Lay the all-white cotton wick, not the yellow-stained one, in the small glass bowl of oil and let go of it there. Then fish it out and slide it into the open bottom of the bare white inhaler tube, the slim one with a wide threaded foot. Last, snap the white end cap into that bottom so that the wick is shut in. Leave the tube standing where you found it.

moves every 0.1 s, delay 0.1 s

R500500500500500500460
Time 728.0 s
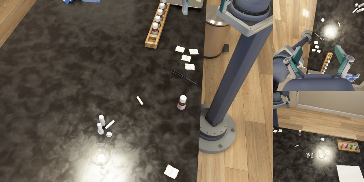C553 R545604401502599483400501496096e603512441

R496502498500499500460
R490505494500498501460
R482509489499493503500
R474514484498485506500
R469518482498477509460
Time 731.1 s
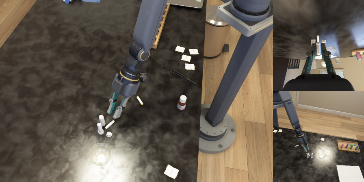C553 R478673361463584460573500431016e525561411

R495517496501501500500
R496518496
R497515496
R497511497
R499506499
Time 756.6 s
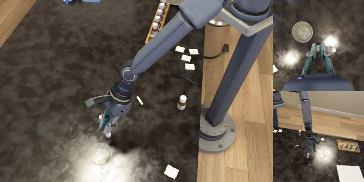C553 R472672346463589474444501583013e546569376

R501504500
hold
R501504500
hold
hold
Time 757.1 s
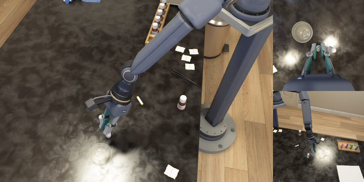C553 R472672346462589474444500583013e545570376

R500499501
R499494501
R493490503
R487492505
R486499505
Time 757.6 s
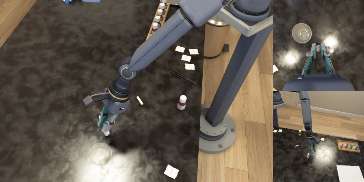C553 R470669347463589474444500583013e546569377

R489506504
R493508503
R497507501
hold
hold
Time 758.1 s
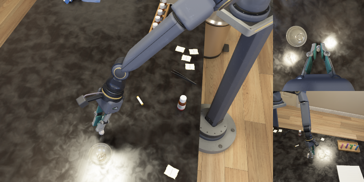C553 R466672349463589474444501583013e542573378

hold
R500500500500500500510
R500501500500500500509
hold
hold
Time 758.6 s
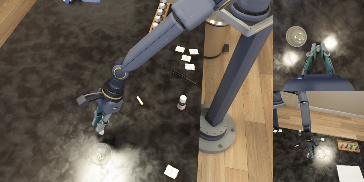C553 R466672349462589474444501583013e542573378

hold
hold
hold
hold
R500495501
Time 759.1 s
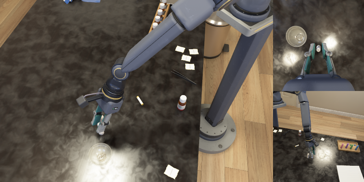C553 R466672349463589474444501583022e542573378

R502488502
R505481503500500500538
R509475506
R515472510
R523473515
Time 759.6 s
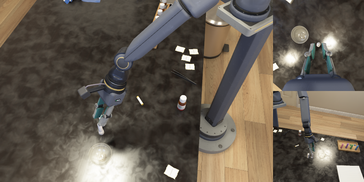C553 R469662351462589474444501583022e545565379

R524477516
R518484512
R510492507
R505498503
hold
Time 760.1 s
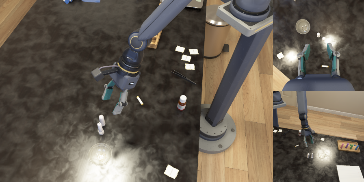C553 R478653357462589474444501583060e551549384

R500500500
hold
hold
hold
hold
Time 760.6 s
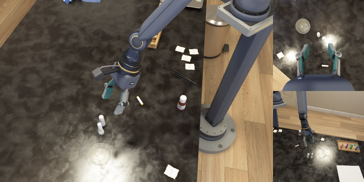C553 R478653357462589474444501583060e551549384

hold
hold
hold
hold
hold
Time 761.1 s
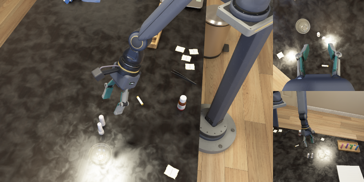C553 R478653357462589474444501583060e551549384

hold
hold
hold
hold
hold
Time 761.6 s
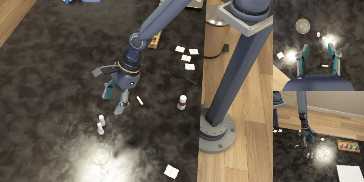C553 R478653357462589474444501583060e551549384

done
